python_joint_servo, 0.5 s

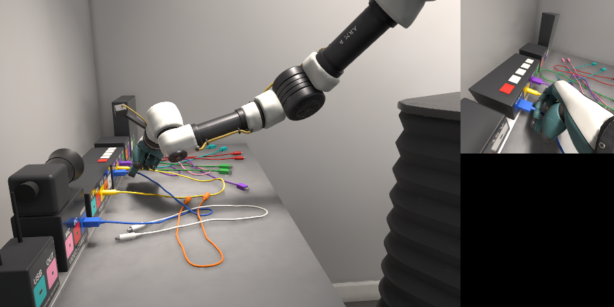R joints 9 44 57 -3 -62 126, 358 -731 816, 39 -25 -89, -50 -86 2, 0, tips 18 37 106, 19 50 107, 6 45 63, -10 43 56, -22 42 51. Torso joints 384. Base. Camera 707 177 1132, -58 -77 -26, -80 60 0
arm.servo_j([0.150, 0.760, 0.994, -0.051, -1.078, 2.192])
arm.gripper.move(0.000)
arm.move_thumb(0.018, 0.037, 0.106)
arm.move_index(0.019, 0.050, 0.107)
arm.move_middle(0.006, 0.045, 0.063)
arm.move_ring(-0.010, 0.043, 0.056)
arm.move_little(-0.022, 0.042, 0.051)
torso.move(0.384)
base.move(0.000, 0.000, 0.000)

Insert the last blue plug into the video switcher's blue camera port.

arm.servo_j([0.114, 0.782, 1.049, -0.022, -1.111, 2.202])
arm.gripper.move(0.008)
arm.move_thumb(0.018, 0.031, 0.106)
arm.move_index(0.018, 0.064, 0.108)
arm.move_middle(0.006, 0.044, 0.070)
arm.move_ring(-0.010, 0.040, 0.066)
arm.move_little(-0.021, 0.039, 0.059)
base.move(0.001, 0.000, 0.002)
